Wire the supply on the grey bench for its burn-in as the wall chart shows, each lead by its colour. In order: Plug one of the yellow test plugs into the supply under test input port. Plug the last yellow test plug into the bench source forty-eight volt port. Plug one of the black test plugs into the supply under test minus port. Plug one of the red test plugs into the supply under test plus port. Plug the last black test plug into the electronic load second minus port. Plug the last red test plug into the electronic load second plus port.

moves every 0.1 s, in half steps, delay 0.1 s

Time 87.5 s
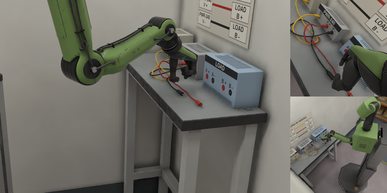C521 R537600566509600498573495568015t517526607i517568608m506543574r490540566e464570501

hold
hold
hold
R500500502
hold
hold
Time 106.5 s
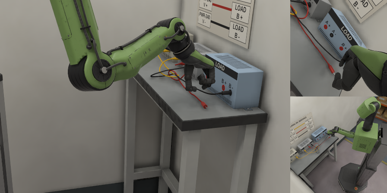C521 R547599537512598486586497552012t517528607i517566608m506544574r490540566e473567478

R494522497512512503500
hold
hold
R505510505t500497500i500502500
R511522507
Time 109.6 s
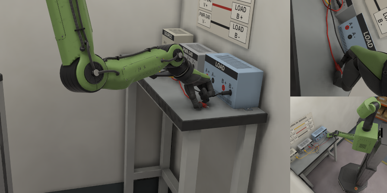C521 R553612539542588479554494584003t518533606i518559607m506543571r490540563e467569478

R494504499488476480500i500499500m500501498
R496504500491476479500m500500501
R496504500491476477500r500500501
R494504497491478477500m500500502r500500502
R494504497493478475500m500500502
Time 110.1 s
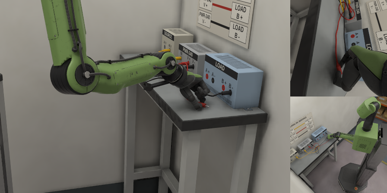C521 R552612539564575483532494595003t518533606i518560608m506543570r490541561e462569475

R494506497495478473500t500499501r500500502
R494506497495480473500m500500502
R496506498494486479500
R498504498
R498504498500498498500r500499501
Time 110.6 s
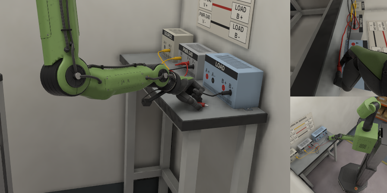C521 R552611540582557493513495599003t517534606i518561608m506543572r490541564e458568471

hold
hold
Ri500499500
Rt500499500
Ri500501500
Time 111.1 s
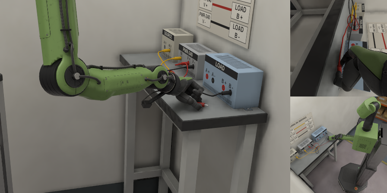C521 R551611540582557493512494599003t517533606i518561608m506543572r490540565e458568471

Rt500497500i500502499
hold
hold
R500502500i500501500
R500502504500502502500t501499501
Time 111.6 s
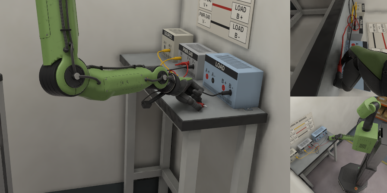C521 R551611539582557493512494599007t516531605i518563608m506543572r490540565e458568471

R497500508500502504500
R497502508501502506500
R497502508502502504500
hold
R500502504500502502500t502500500
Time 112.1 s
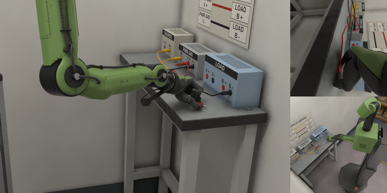C521 R551611541580559492514495599008t516530606i518564608m506543572r490540565e457569472

Ri500499500
Rt503500500
Rt502504500i500496500m500500502r500500501
Rt502505500i501495500
R500504498i500497500
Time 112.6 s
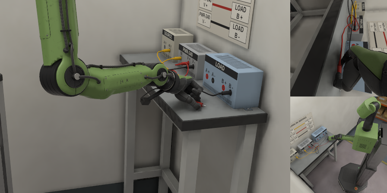C521 R551611541580560492514495599007t516530606i518562608m506543573r490540565e457569473

Rt501502499i500498498
R502504498t502504498i501495497m500500497r500501498
Rt502506497i502493496r500500497
R500500500m500500497r500500497
R500488502500500500500t502507498i501494498m500500497r500500497
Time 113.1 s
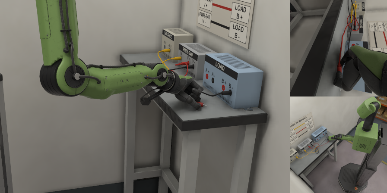C521 R551611541580560492514495599003t517533605i519559607m506543571r490540564e457569472

R502472502t501506498i500496499m500500497r500500497
R506450503494498497500t501503499i500498500m500500497
R510440503486498496500m500500497r500501497
R517446506472494495500m500500497
R521460509460490495500t500503498m500501498
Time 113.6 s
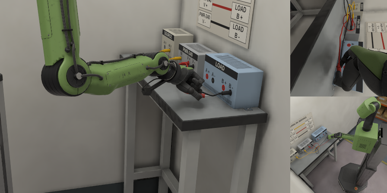C521 R552601541581558489513502599002t518534606i519559607m506543567r490541559e460569473

R521476511454484494500i500498499r500501499
R521486513454482496500
R518492514454480498500
R518494516456476501500
R516500520455474503500
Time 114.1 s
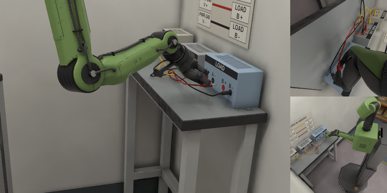C521 R557596544585549480500538592003t518534606i519559607m506544565r490542558e466569482

R511502522457472503500
R509506525461470503500
R509514525467472506500i500497499m500500499
R506528519477478505500
R503536512486486502500
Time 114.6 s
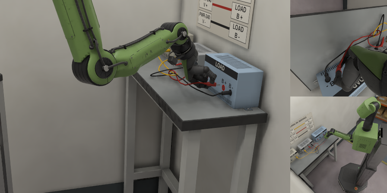C521 R561597550589544486477568569002t518534605i518559607m506544565r490542558e473568495

R499526506494492501500
Rm500500501
hold
hold
hold
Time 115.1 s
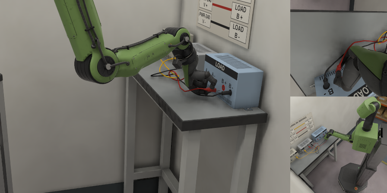C521 R561602552589545489471572563002t518534605i518559607m506544565r490542558e473568497

hold
hold
hold
hold
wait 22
R503498504494492497500
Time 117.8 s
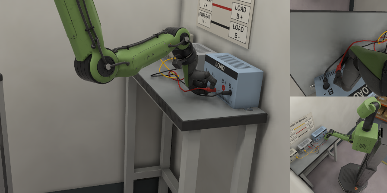C521 R561602552589545489471572563002t518534605i518559607m506544565r490542558e473568497

R507494509489484495500
R511494511489482495500
R511496511490486497500
R511496507494492497500
R511498505496496500500
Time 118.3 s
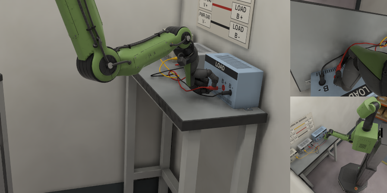C521 R563601554591541497467578553002t518534605i518559607m506544565r490542558e475568500

R512500503
R510498503
R506500501
R504502498
R504502497500500500500
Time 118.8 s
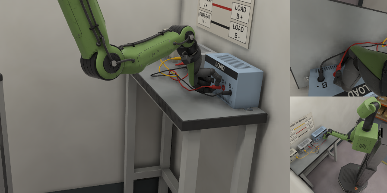C521 R566601555591541497467579552002t518535605i518559607m506544565r490542558e477567501

R502502496t501504499i501496498m500500499
Ri501495498r500500499
Rt500505499m500501498
R500500502t500502499i501497499r500501499
hold
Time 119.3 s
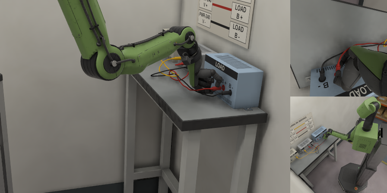C521 R566601554591540496467579551001t518535606i519558607m506544564r490542557e477567500

R502500502m500500501
Rr500499501
Rt500504499i500496498m500499502
Rt500507497i500493497
R502500500500500500500t500509496i501491496m500500499
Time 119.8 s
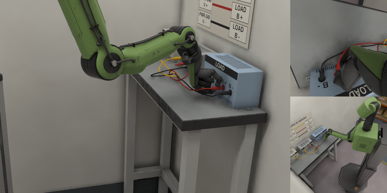C521 R566601555591541496467579552001t518535605i519558607m506545565r490542557e477567501

R504498502502502502500t501511495i502489495r500501499
R505498505502504502500t502513493i503487493
R507498505502504502500t502516491i503485491m500500499
R510500503t502517490i504483490r500500499
R512500503t502519488i504481488
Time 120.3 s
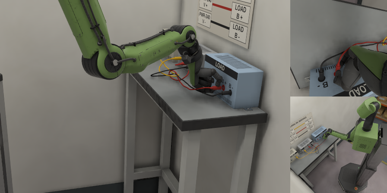C521 R566601555591542495467578553001t518536606i518558607m506545564r490543557e478567501

R511500505t502520487i504480487
R511498505
R513498506498498500500t502520488
R515498506
R515500506
